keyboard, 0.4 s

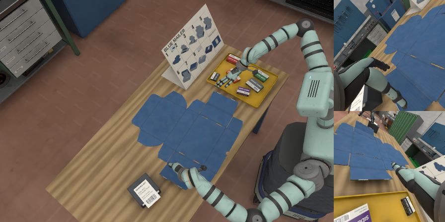R 230 1344 891, 2 98 -19, -98 -2 -21, 25, tips 46 87 62, 22 120 82, 3 129 85. L -73 1331 400, 1 100 3, 73 2 -68, 81, tips 12 12 102, 17 -85 105, 3 -89 105. Base. Camera 1423, -9 87 48, 99 10 0

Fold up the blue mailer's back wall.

R> d5 f7 w25 i6 q14 l1 thumb 2 -1 0 L> d9 f1 w21 k7 q1 j6 thumb 0 -1 1
